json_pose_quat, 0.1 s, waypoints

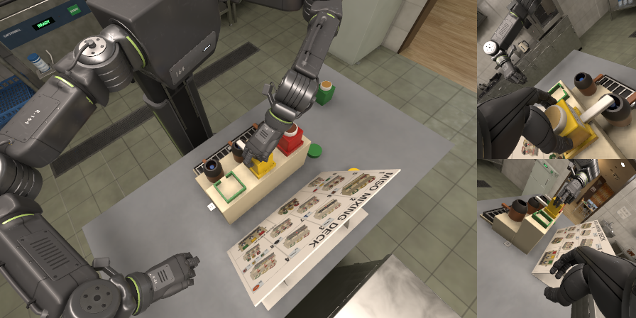R 448 -449 201, 0 0 -100, 34 94 0, 22, tips 13 22 104, 20 57 105, 6 56 105, -9 34 55, -18 33 50. L 429 -118 216, -1 2 -100, 24 97 2, 50, tips 12 -8 104, 20 -70 105, 5 -71 105, -9 -36 47, -18 -35 43. Base. Camera 607 -358 750, -35 33 -88, 80 60 -10
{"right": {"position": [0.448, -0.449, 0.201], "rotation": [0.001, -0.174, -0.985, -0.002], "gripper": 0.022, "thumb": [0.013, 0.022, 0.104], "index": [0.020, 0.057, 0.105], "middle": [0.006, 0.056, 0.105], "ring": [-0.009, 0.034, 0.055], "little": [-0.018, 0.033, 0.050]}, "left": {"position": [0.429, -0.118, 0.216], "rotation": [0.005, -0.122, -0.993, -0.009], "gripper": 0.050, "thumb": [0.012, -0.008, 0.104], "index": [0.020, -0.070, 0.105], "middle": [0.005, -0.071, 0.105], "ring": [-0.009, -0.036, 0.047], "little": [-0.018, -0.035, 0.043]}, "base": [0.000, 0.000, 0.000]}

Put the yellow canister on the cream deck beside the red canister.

{"right": {"rotation": [-0.002, -0.171, -0.985, -0.002], "little": [-0.018, 0.033, 0.049]}, "left": {"position": [0.428, -0.117, 0.214], "rotation": [0.006, -0.122, -0.993, -0.009], "gripper": 0.035, "thumb": [0.015, -0.039, 0.097], "index": [0.019, -0.054, 0.103], "middle": [0.005, -0.054, 0.101]}, "base": [0.000, -0.001, 0.001]}
